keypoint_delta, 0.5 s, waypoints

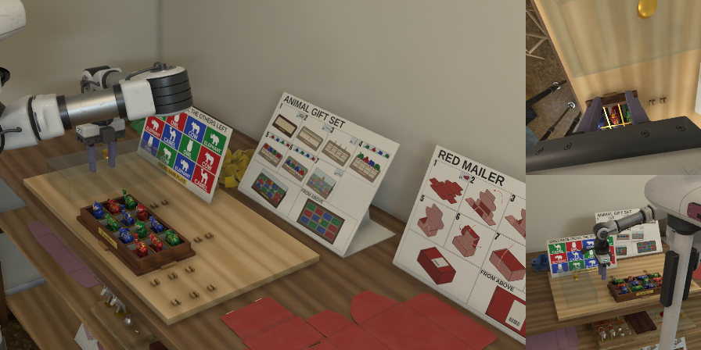R -364 784 1597, -1 100 0, 78 1 62, 42. Base. Camera 913, 2 44 90, 100 -5 0

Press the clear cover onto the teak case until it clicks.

R486501637502500501502499501 B500500500
